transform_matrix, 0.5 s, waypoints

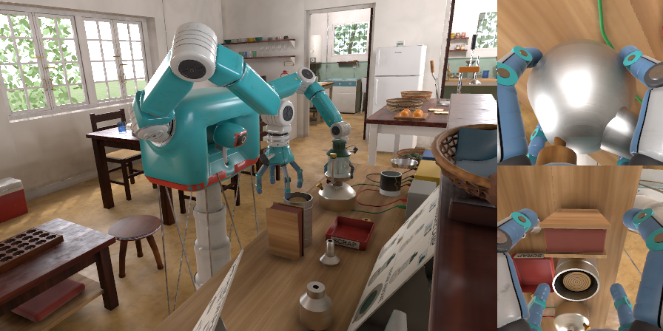R 369 -114 234, 1 1 -100, -75 66 0, 104, tips 0 -59 123, 59 0 123, 0 59 123, -59 0 123. L 320 546 61, 0 1 -100, 98 20 0, 95, tips 0 56 124, 53 0 123, 0 -53 123, -54 0 123. Base. Camera 813 -929 587, -53 79 -29, 84 55 -4
right matrix: -0.665 -0.747 0.010 0.369 -0.747 0.665 0.005 -0.114 -0.011 -0.004 -1.000 0.234; gripper: 0.104; thumb: 0.000 -0.059 0.123; index: 0.059 0.000 0.123; middle: 0.000 0.059 0.123; ring: -0.059 0.000 0.123
left matrix: -0.195 0.981 -0.004 0.320 0.981 0.195 0.006 0.546 0.007 -0.003 -1.000 0.061; gripper: 0.095; thumb: 0.000 0.056 0.124; index: 0.053 0.000 0.123; middle: 0.000 -0.053 0.123; ring: -0.054 0.000 0.123
base: 0.000 0.000 0.000

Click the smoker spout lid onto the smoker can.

right matrix: -0.677 -0.736 0.004 0.328 -0.736 0.677 -0.001 -0.225 -0.002 -0.003 -1.000 0.230
left matrix: 0.386 0.922 -0.007 0.320 0.922 -0.386 0.003 0.543 0.000 -0.007 -1.000 0.190; gripper: 0.080; thumb: 0.000 0.035 0.123; index: 0.019 0.000 0.118; middle: 0.000 -0.018 0.117; ring: -0.019 0.000 0.118
base: 0.001 0.000 0.001
